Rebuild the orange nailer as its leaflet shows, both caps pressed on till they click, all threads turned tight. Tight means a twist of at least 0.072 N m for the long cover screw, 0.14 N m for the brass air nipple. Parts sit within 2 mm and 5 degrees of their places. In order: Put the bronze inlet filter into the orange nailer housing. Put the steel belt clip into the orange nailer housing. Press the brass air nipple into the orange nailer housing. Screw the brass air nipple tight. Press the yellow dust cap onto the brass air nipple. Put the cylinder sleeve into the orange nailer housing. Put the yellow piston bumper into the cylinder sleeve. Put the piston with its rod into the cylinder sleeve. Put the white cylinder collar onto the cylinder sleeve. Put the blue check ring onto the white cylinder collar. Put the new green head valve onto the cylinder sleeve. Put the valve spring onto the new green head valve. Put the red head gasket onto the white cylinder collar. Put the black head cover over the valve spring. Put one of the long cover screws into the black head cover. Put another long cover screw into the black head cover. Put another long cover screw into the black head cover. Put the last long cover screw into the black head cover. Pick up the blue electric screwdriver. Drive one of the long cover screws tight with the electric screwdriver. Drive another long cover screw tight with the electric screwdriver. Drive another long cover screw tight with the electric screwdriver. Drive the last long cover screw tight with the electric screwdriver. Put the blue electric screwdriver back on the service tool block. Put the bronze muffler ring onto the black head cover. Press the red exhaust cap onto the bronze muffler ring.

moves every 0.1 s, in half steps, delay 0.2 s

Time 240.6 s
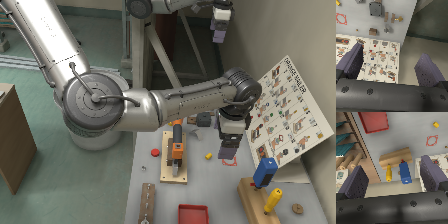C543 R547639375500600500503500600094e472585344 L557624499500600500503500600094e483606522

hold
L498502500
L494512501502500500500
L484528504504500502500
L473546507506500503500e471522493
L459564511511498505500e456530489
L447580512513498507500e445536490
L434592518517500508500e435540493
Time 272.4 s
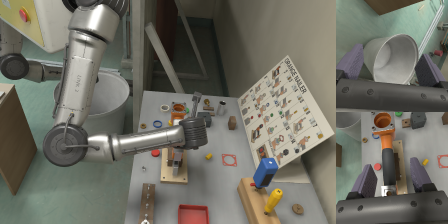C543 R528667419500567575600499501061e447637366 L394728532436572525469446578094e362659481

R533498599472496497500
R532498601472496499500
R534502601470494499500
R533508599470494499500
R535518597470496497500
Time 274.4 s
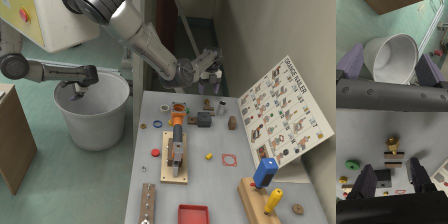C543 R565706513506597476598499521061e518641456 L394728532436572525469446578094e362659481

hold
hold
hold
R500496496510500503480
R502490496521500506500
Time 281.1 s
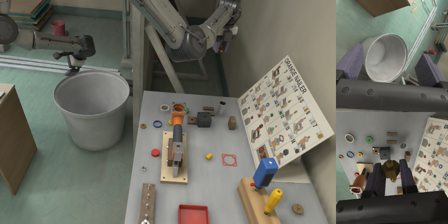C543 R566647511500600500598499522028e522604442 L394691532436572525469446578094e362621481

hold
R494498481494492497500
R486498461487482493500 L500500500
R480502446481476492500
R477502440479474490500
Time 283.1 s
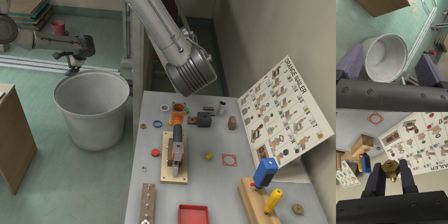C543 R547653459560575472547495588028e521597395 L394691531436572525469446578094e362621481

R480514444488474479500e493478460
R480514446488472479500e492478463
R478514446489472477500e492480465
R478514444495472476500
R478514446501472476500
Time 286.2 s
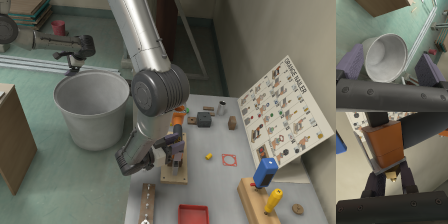C543 R523674405588500548452500588028e502595372 L394691532436572525469446578094e362621481

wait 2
R500498500
R500496500
R502496500
R502498500502500498500
R502500502
R500506502
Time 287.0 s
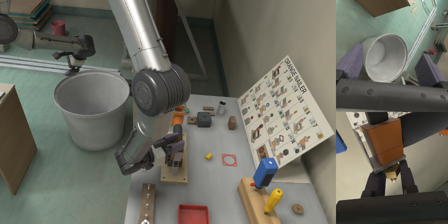C543 R524673405588500548452500588028e503594372 L394691532436572525469446578094e362621481

R502508500
R500510500
hold
R500500500
hold
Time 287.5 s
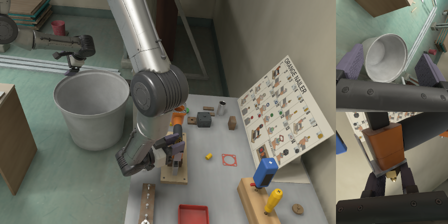C543 R524674405588498548452500588028e502596373 L394690532436572525469446578094e362621481

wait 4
R500500500500500500510
hold
hold
hold
R500498500
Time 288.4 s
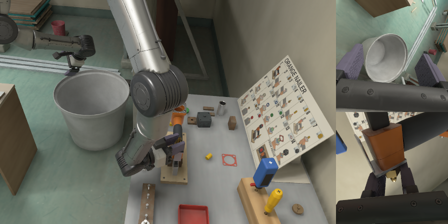C543 R524674406588499548452500588032e502596373 L394690532436572525469446578094e362621481

R500478500
R500450500
R502432498
R502426500
R500424500500500500500
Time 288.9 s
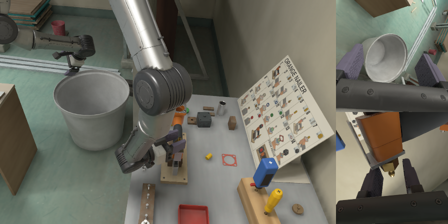C543 R524669406588499548452500588038e505592370 L394690532436572525469446578094e362621481

R500422500
R500422500
R500424500
R500436500497500506500
R502454500492504515500
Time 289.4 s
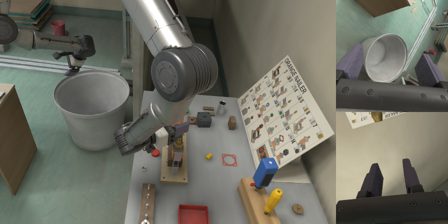C543 R524648405588500548452500588038e514576364 L394691531436572525469446578094e362621481

R502468500488506521500
R502478502485506528500
R504486504486508532500
R505494507486508532500
R506500515488508532500
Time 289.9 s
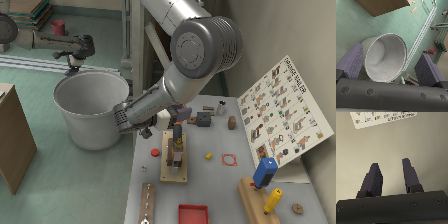C543 R524637406588518544455500589038e522560362 L394691532436572525469446578094e362621481

R510504519488508534500
R510504521488506534500
R510504521488506534500
R508506521488508534500
R508506519488508534500
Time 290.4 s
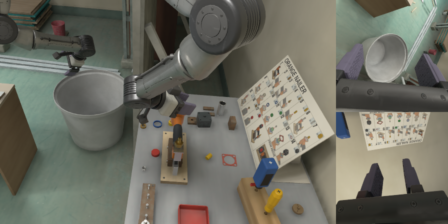C543 R526636409580550533462499593038e529549365 L394691532436572525469446578094e362621481

R508506519488508532500
R508504519488506532500
R506502517491504525500
R503502512494504517500
R502502504497502510500
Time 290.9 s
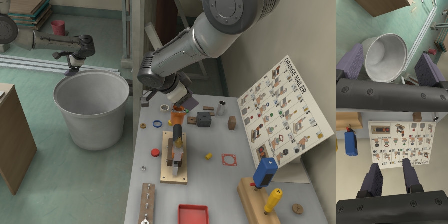C543 R528638415563575520469500595038e533539368 L394691532436572525469446578094e362621481

hold
hold
hold
hold
B500500492
B500500475
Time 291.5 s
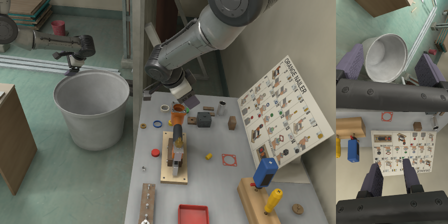C543 R529638416556581517471500596038e534537368 L394691532436572525469446578094e362621481

B500500459
B500500450
B500500453
B500500465
R500500502 B500500483
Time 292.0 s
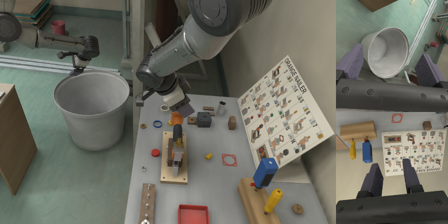C543 R524638404558581511481500598038e524537356 L402691533439572532478446581094e365621486

hold
hold
hold
hold
R505506507499502510518
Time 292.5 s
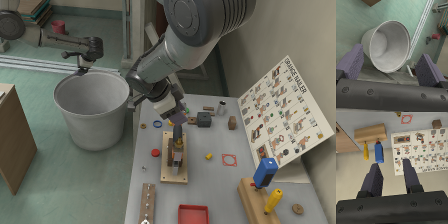C543 R520638397558581507488500599038e516537349 L407691534441572536483446582094e366621489

R510514515498504520500
R510526515497506528500
R503538512498508532500
R501544512498508534500
R503546512498508536500
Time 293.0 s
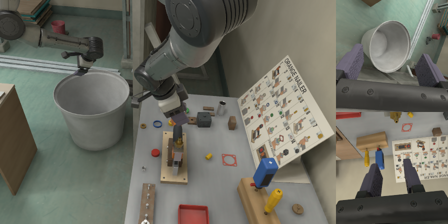C543 R521642400547588505491500600044e517537349 L407691534441572536483446582094e366621489

R503544512500508536500
R503544512500508536500
R501544510498508534500
R501544510498508532500
R499546508501504522500
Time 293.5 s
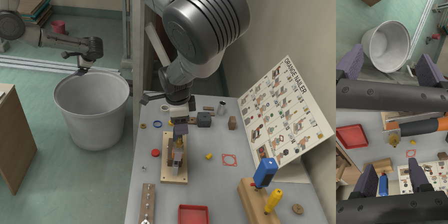C543 R522654403516599501498499600056e516545350 L406690534441572536483446582094e366621489

R500546504501502508500
R500530500
hold
hold
hold
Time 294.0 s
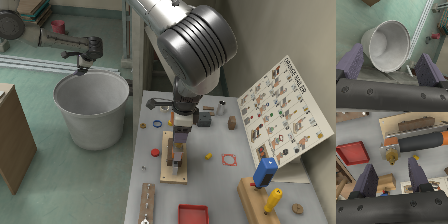C543 R522665404500600500502500600056e515557352 L406690534441572536483446582094e366621489

R500520500500502500492
R500542500500504500500
R500548502
R500542502500502500500
R502536500500502500492
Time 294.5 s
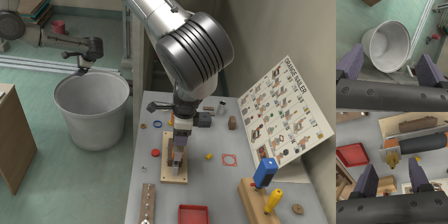C543 R522670404500600500504500600056e514561353 L407691534441572536483446582094e366621489

R500532500
R500518500
hold
hold
R500500498500500500492
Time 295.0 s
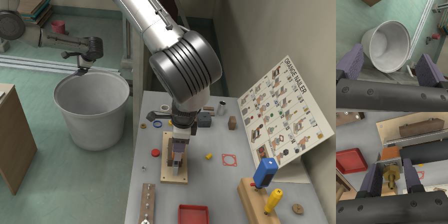C543 R522679405500600500505500600040e512569355 L406690534441572536483446582094e366621489

R500500500
R500500500500500500492
hold
R500500500500500500492
hold
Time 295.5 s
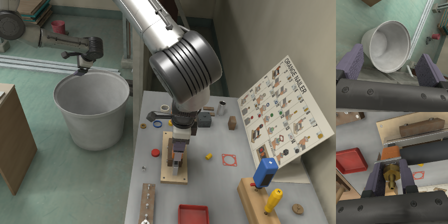C543 R522679405500600500505500600025e512568355 L406691534441572536483446582094e366621489

hold
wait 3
R500500500500542500500
R500500500500584500500
R500500500500598500500
R500500500500600502500
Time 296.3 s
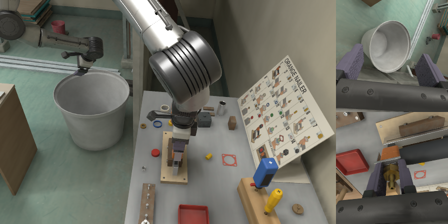C543 R522679405500600500517500598024e512569354 L406691534441572536483446582094e366621489

R500500500500600502500
R500500500500592500500e487508495
R500500500500558500500
hold
hold
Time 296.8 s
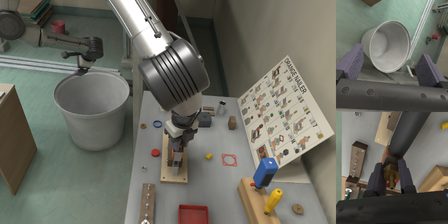C543 R522679405500600500589500546024e507571352 L406690534441572536483446582094e366621489

R500500500500500500500
hold
R500500500500500500510
hold
hold
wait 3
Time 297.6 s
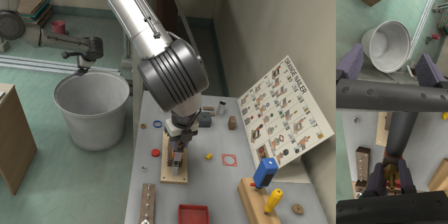C543 R522679405500600500592500538029e507572352 L406691534441572536483446582094e366621489

R500500500500492500500
R500500500500456500500
R500500500500416500500
R502500500500396500500
R502500500500394500500
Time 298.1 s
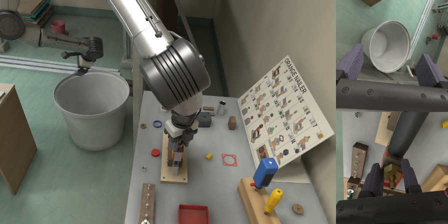C543 R522679405500600500582500558034e508571353 L406691534441572536483446582094e366621489

R500500500500394500500
R498500500500394500500
R500500500500394500500
R500500500500394500500
R500500500500394500500
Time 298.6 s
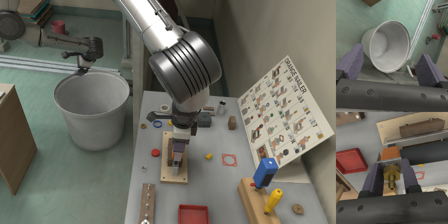C543 R522679405500600500495500600034e512569355 L406691534441572536483446582094e366621489

R500500500500394500500
R500500500500394500500
R500500500500394500500
R500500500500394500500
R500500500500392498500
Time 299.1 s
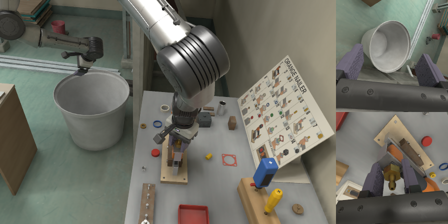C543 R522679405500600500413500549034e515567357 L406691534441572536483446582094e366621489

R500498500500392498500e515492510
R500498500500394500500
R502500500500394500500
R500502500500394500500
R500500500500394500500
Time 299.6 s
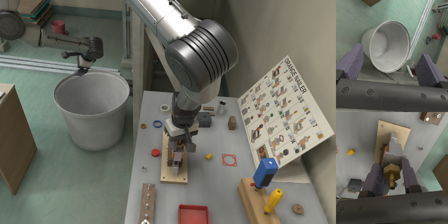C543 R523679405500600500412500452034e519565359 L407691534441572536483446582094e366621489

R500500500500394500500
R500500500500394500500
R500500500500394500500
R500500502500394498500
R500500500500392498500
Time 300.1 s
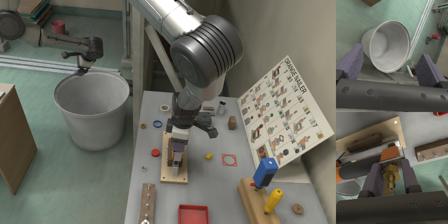C543 R523679404500600500493500400034e521564361 L406691534441572536483446582094e366621489

R498500500500392500500
R500500500500402500500
R500500500500438500500
hold
R500500500
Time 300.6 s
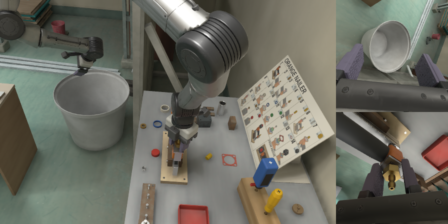C543 R522679405500600500577500436034e524562363 L406691534441572536483446582094e366621489

R500500500500500500492
hold
hold
hold
hold
R500500500500500500492
